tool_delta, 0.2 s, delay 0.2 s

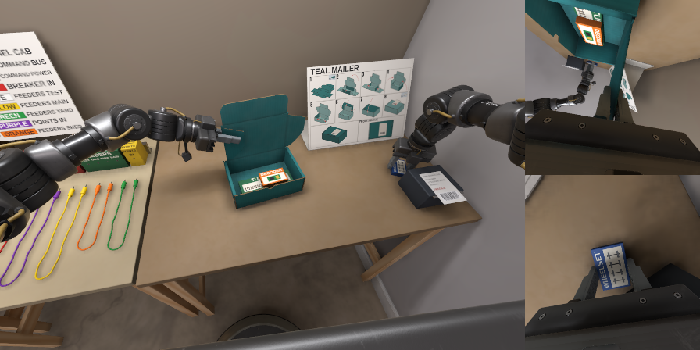R 504 595 531, 4 99 12, 95 0 -30, 49. L -84 444 516, 87 42 25, -27 0 96, 9. Base. Camera 610, 0 77 64, 100 0 0

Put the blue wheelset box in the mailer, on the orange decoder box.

R504500467500500500490 L501500501500501500496 B500500500
